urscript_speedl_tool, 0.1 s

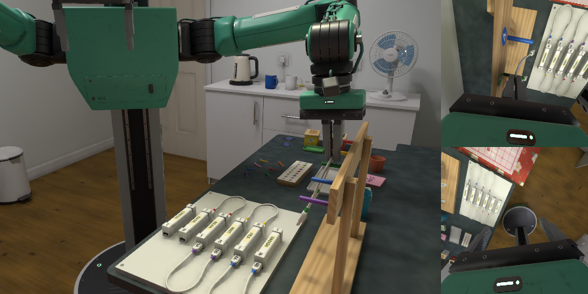R -237 45 713, 0 100 0, -99 0 -14, 110. L 216 247 640, 10 99 -6, -88 12 47, 4. Camera 1265, 0 34 94, 100 0 0

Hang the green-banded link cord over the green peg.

speedl(in_tool([0.000, 0.000, 0.000, 0.00, 0.00, 0.00]), a=5) # right
rq_move(0) # right
speedl(in_tool([-0.004, -0.004, 0.015, 0.00, 0.00, 0.00]), a=5) # left
rq_move(255) # left
